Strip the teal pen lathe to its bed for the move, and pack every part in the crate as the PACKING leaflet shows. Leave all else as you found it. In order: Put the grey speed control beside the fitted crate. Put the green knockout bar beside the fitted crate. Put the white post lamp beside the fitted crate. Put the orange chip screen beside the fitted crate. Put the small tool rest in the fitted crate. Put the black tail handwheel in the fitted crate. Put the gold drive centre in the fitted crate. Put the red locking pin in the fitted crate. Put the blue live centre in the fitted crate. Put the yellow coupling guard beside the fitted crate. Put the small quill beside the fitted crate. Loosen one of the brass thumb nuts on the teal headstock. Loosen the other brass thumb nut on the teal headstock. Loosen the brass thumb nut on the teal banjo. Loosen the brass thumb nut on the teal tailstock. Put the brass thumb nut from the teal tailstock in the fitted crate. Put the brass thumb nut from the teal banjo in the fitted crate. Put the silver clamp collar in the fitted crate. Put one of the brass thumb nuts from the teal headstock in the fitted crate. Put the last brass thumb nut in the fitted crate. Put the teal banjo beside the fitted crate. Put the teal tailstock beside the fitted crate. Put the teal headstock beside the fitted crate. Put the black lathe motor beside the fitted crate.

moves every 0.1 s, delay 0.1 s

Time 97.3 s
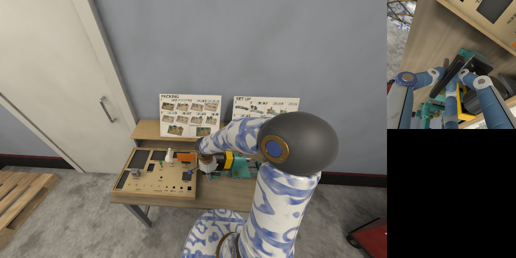C542 R520662341517598511504488599005t500480646i506502646m495502646e540541287 E504542

R443506502
R443506502499500501500
R443506501
R443506501
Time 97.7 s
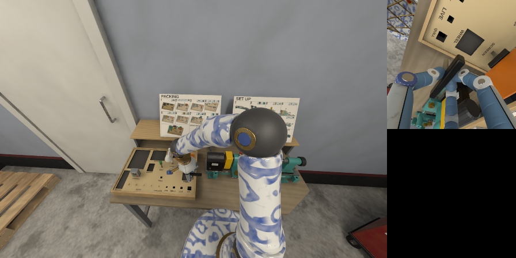C542 R496664341517598510504489599005t500480646i506502646m495502646e531547298 E504542

R444505502500499500500e472522522
R444505502
R444507503499500500500
R444508504
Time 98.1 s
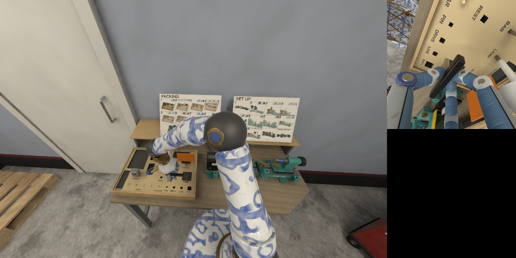C542 R471667342518598510503489599005t500480646i506502646m495502646e518556307 E504542

R452512511
R465518521
R480519525
R492515522
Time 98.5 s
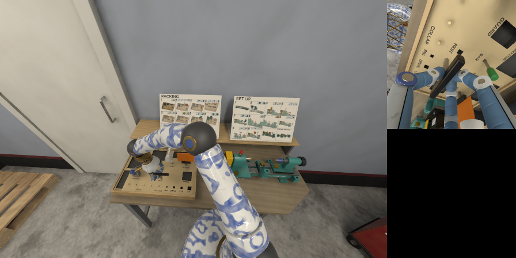C542 R451673347519598509503491599005t500480646i506502646m495502646e504569314 E504542

R499508514
hold
R501500502
hold
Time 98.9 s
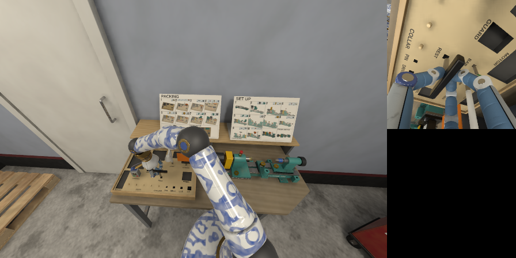C542 R449677353518598509503490599005t500480646i506502646m495502646e501575317 E504542

hold
R501503500498500500500
R502507501496501500500
R501506501
R501502501
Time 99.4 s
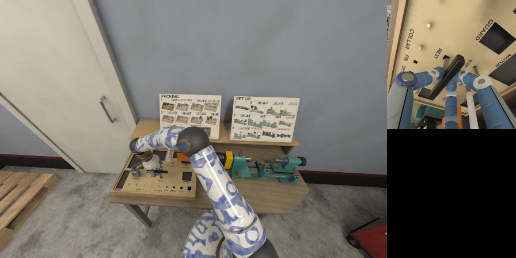C542 R449679353518598506504493600005t500480646i506502646m495502646e501576318 E504542

hold
hold
R500499499
R500499498
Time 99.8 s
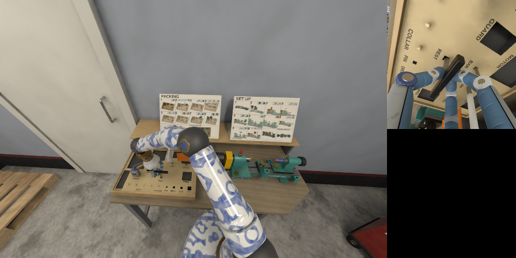C542 R449680353518598506504493600005t500480646i506502646m495502646e501577319 E504542

hold
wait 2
R500500499
R500501499
R500502500
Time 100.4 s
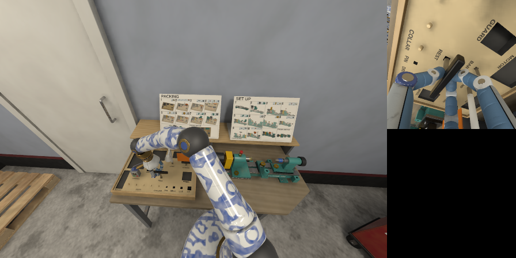C542 R449680353518598506504493600005t500480646i506502646m495502646e501577319 E504542

R500503500
R500503500
R500503500
hold
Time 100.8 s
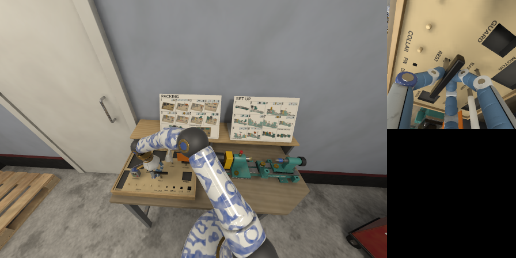C542 R449681353518598506504493600005t500480646i506502646m495502646e501578319 E504542

hold
hold
R500507500
R500514500
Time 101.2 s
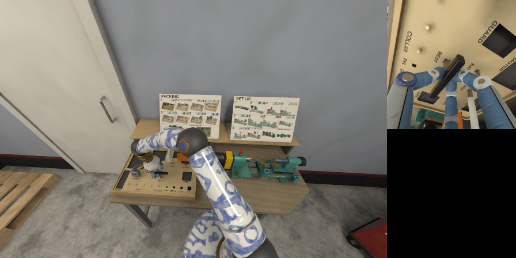C542 R449682353518598506504493600005t500480646i506502646m495502646e501578319 E504542

R500517500
R500514499e499510506
R500508499e500507505
Re500502502
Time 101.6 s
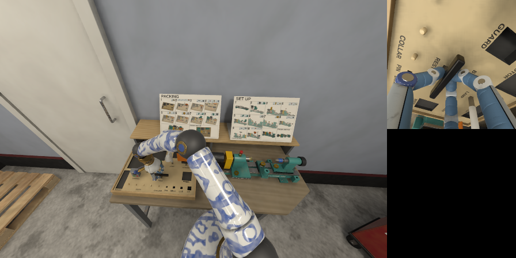C542 R449688353518598506504494600005t500480646i506502646m495502646e500582321 E504542

hold
hold
R500500500t500514494i483491488m518490487
Rt500505498i494497496m507496496
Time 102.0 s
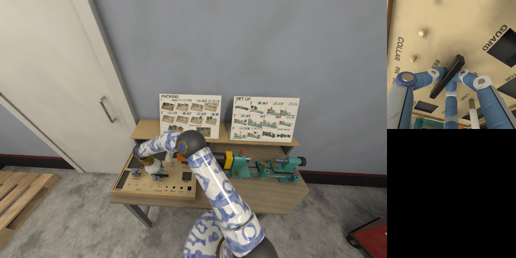C542 R449689353518598506504493600005t500480646i506502646m495502646e500582321 E504542

Rt500499500i501500500m499500500
Rt500499500i501500500m499500500
Rt500499500i501500500m499501500
Rt500498499i501501499m498501499
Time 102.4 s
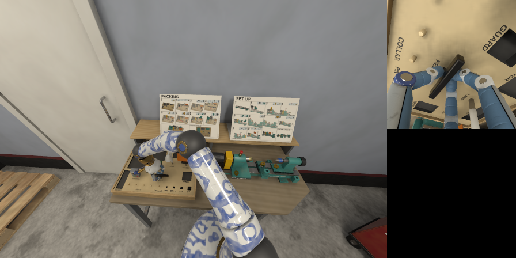C542 R449689353518598506504493600009t500477646i508504646m494503647e500582321 E504542

Rt500495499i506503499m494503499
Rt500488500i515509500m485509500
Rt500491501m485509501
Rt500496501
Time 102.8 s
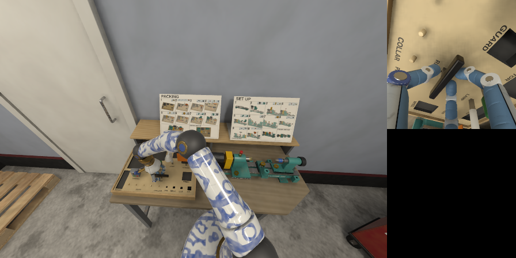C542 R449689353518598506504493600029t500469646i516509646m485509646e500582321 E504542

Rt500502500
Rt500504500
Rt500504500
Rt500504500
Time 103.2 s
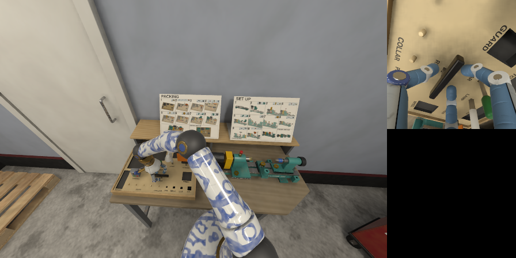C542 R449689353518598506504493600039t500470647i523513646m477513647e500582321 E504542

hold
R500498500
R499492499
R498484497
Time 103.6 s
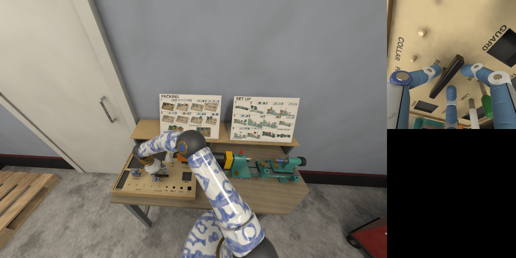C542 R449688353518598506504493600037t500473646i523513646m477513647e500582321 E504542

R497477489
R496474481t500497500i503502500m497502499
R497476477t500492500i508505500m493504499
R498481476t500487500i512507500m488507500
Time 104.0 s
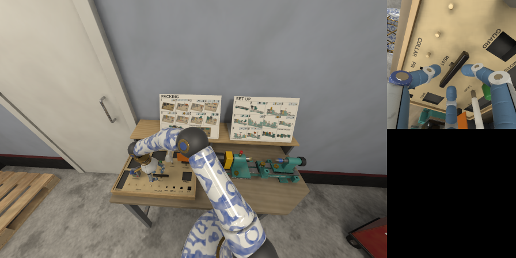C542 R448678346518598506504493600044t500470647i526515646m474515646e501574316 E504542

R499487481t500488500i511506500m489506500
R499492487t500493500
R500497493i503502500
hold
